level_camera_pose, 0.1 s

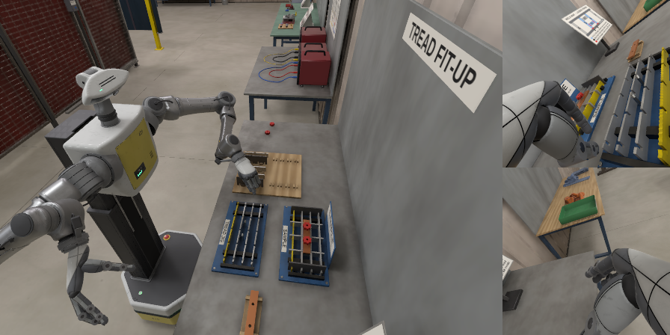R -349 644 283, 78 62 -10, -35 29 -89, 104, tips 9 -10 133, 25 112 135, 7 113 135, -11 113 131. L -21 858 823, 28 93 -22, -48 34 81, 5, tips 16 -35 135, 17 -66 136, 7 -47 80, -11 -44 72. Base. Camera 959, -2 66 75, 100 3 0
R413661321578562490465529411104t500500500i500500500m500500500r500500500 L495714456528593478452534581005t500500500i500500500m500500500r500500500 B500500500

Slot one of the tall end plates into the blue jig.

L494714462533592480465532588005
